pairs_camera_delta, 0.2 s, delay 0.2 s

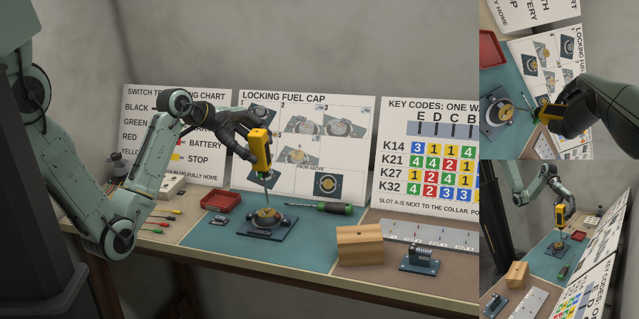R 42 -19 1609, 71 70 9, 37 -48 80, 36, tips 21 27 149, 27 82 150, 5 82 150, -16 82 145. Camera 949, -16 -87 -46

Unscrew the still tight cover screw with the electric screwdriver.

position x=+1 y=+5 z=+4 rotation rx=-0.9 ry=+0.3 rz=-0.3 grip=-15 thumb thumb_x=-1 thumb_y=+35 thumb_z=-12 index index_x=-1 index_y=-21 index_z=-6 middle middle_x=+0 middle_y=-10 middle_z=-3 ring ring_x=+0 ring_y=-4 ring_z=-1
